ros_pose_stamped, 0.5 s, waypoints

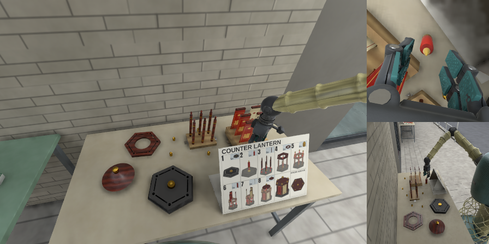R 671 -403 145, 1 1 -100, -67 74 0, 54. Base. Head -3 40. Camera 135 -6 760, 76 -4 -65, -5 -100 0
pose: {position: {x: 0.6707, y: -0.4031, z: 0.1445}, orientation: {x: -0.359, y: 0.933, z: 0.001, w: 0.005}}
gripper: {position: 0.0538}
base: {forward: 0.0000, left: 0.0000, turn_left: 0.000}
head: {pan: -0.052, tilt: 0.703}

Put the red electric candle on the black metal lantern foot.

pose: {position: {x: 0.6709, y: -0.4034, z: 0.0684}, orientation: {x: -0.359, y: 0.933, z: 0.001, w: 0.005}}
base: {forward: 0.0002, left: 0.0000, turn_left: 0.000}
